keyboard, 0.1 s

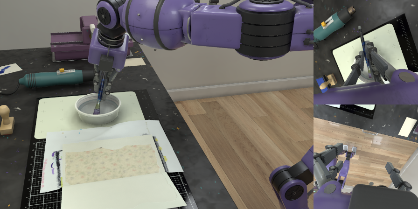R 112 245 981, 0 100 0, -25 0 97, 128. L -140 437 849, -22 93 31, 98 21 6, 10. Camera 507, 1 50 86, 100 -3 0

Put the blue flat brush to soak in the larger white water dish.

L> f2 x3
